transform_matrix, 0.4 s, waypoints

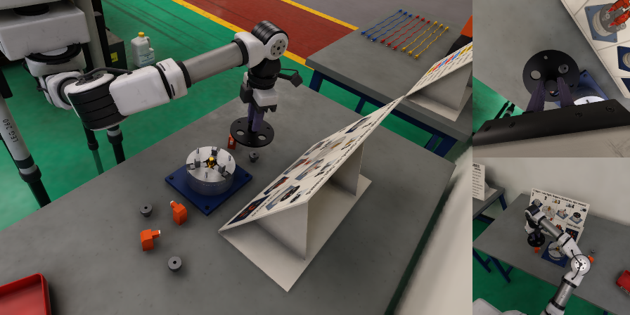R 685 296 957, 1 1 -100, 90 -43 0, 25. Base. Camera 1065 -232 1467, -44 55 -71, 70 70 12
matrix: 0.435 0.901 0.008 0.685 0.900 -0.435 0.011 0.296 0.013 0.002 -1.000 0.957; gripper: 0.025
base: 0.000 0.000 0.000

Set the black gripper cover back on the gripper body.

matrix: 0.435 0.900 0.005 0.694 0.900 -0.435 -0.001 0.158 0.001 0.005 -1.000 0.997; gripper: 0.013
